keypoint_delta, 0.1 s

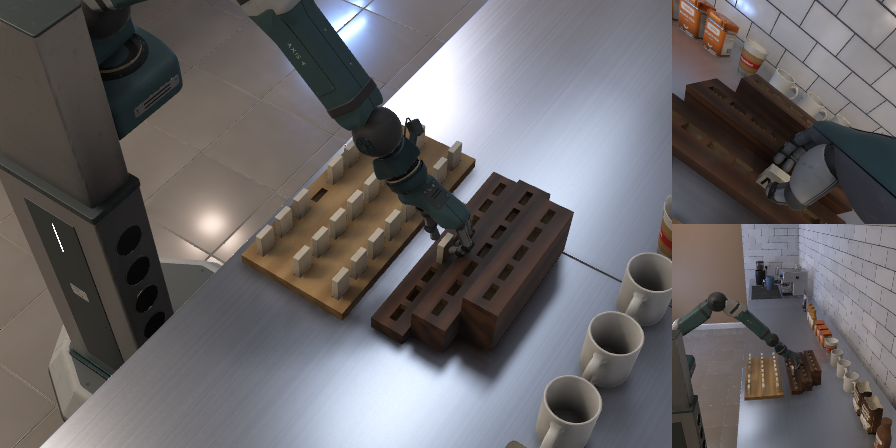R 154 1168 956, 7 100 7, 78 -2 -62, 26, tips 15 26 124, 24 68 126, 6 67 125. Base. Camera 2099, -2 76 65, 100 2 0

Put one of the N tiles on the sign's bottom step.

R499484500496500503503500497t500499500i500500500m500502501 B500500500
